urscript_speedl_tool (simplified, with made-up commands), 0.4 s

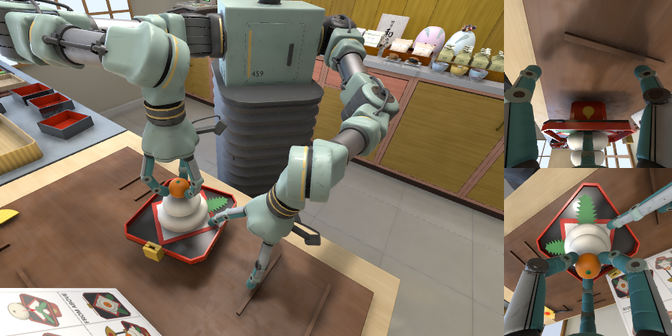R -127 345 360, 0 100 0, -8 0 -100, 35, tips 0 -25 146, 22 13 146, -23 13 147. L 11 453 309, -36 92 13, 15 19 -97, 142, tips 0 82 147, 71 -41 147, -71 -41 147. Base. Camera 515, 3 63 78, 100 -5 0

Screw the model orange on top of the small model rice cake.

right: speedl(in_tool([-0.001, 0.000, 0.010, 0.00, 0.00, 0.55]), a=5)
right: rq_move(222)
right: set_thumb([0.000, 0.061, -0.044])
right: set_index([-0.070, -0.041, -0.066])
right: set_middle([0.070, -0.039, -0.068])
left: speedl(in_tool([0.000, 0.000, 0.000, 0.00, 0.00, 0.00]), a=5)
left: rq_move(0)
left: set_thumb([0.000, 0.000, 0.000])
left: set_index([0.000, 0.000, 0.000])
left: set_middle([0.000, 0.000, 0.000])
set_base([0.000, 0.000, 0.000])
